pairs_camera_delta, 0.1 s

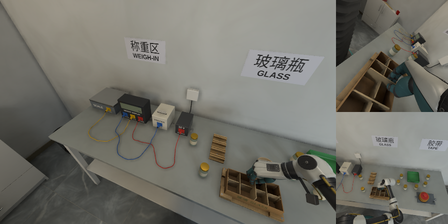R 385 309 615, -8 72 69, -92 -32 24, 0, tips 15 39 124, 24 52 125, 7 53 125, -10 41 59, -20 38 54. Base. Camera 705, -1 -76 -65

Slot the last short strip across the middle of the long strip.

position x=+0 y=+11 z=+9 rotation rx=-0.1 ry=+0.0 rz=+0.1 grip=+1 thumb thumb_x=+2 thumb_y=+13 thumb_z=-4 index index_x=-2 index_y=-7 index_z=-3 middle middle_x=-1 middle_y=-5 middle_z=-2 ring ring_x=+0 ring_y=-1 ring_z=+0 little little_x=+1 little_y=+0 little_z=+0 | base forward=+0 left=+0 turn_left=+0.0
